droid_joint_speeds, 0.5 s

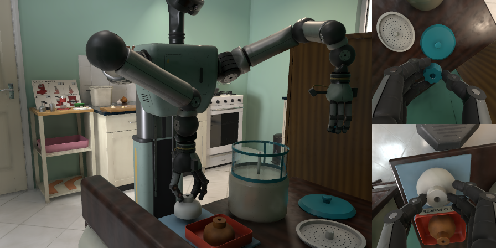R joints 101 31 -123 130 -62 -10 94, 363 -142 842, 0 0 -100, 0 100 0, 32, tips 0 -20 146, 23 40 146, 0 30 146, -23 40 146. L joints 129 44 -128 95 -78 25 91, 553 329 1051, 0 0 -100, -73 69 0, 27, tips 0 21 145, 23 -14 145, 0 -24 148, -23 -14 145. Torso joints 728. Base. Camera 1180 -646 1252, -84 51 -18, 52 85 0

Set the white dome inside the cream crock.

[0.44, -0.10, 0.37, 0.10, -0.18, 0.62, 0.29, 0.86, 0.000, 0.000, 0.000, 0.000, 0.000, 0.000, 0.000, 0.000, 0.000, 0.000, 0.000, 0.000, 0.00, 0.00, 0.00, 0.00, 0.00, 0.00, 0.00, 0.90, 0.000, 0.000, 0.000, 0.000, 0.000, 0.000, 0.000, 0.000, 0.000, 0.000, 0.000, 0.000, -0.001, 0.000, 0.000, 0.000]
